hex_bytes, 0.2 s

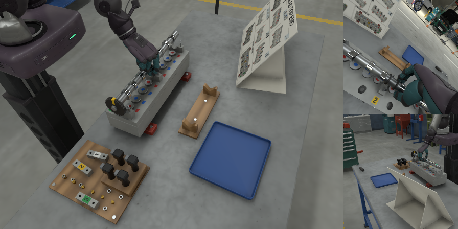R -112 544 663, -11 99 4, 89 12 -43, 21, tips 16 26 125, 25 60 125, 8 63 125, -10 43 56, -22 42 51. Base. Camera 1568, -4 76 65, 100 5 0

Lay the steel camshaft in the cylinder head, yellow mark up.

800811888800800800EEA800800800800800800800800800800800800800800800800800800
